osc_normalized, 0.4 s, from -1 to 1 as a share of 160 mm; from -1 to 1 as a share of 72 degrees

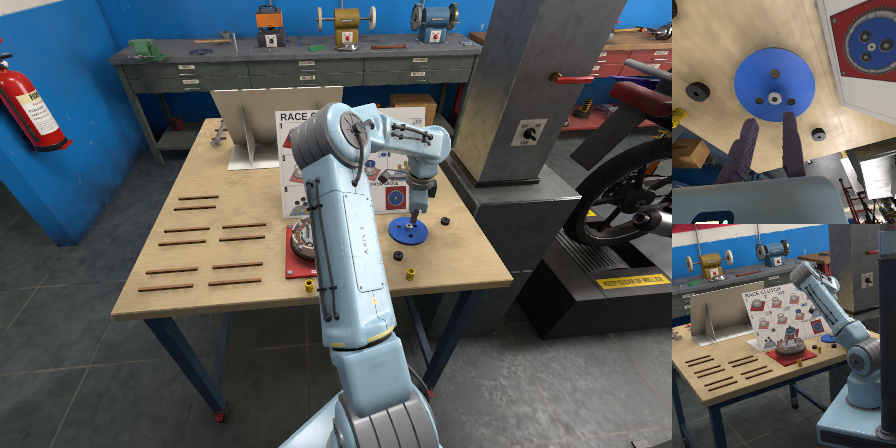R 370 -452 70, 0 -1 -100, 64 -77 1, 30. Head -40 42. Camera 4 131 611, 57 -48 -67, -64 -76 0

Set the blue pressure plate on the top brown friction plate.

[0.018, 0.008, -0.145, 0.000, 0.000, -0.162, 0.18, 0.000, 0.000]
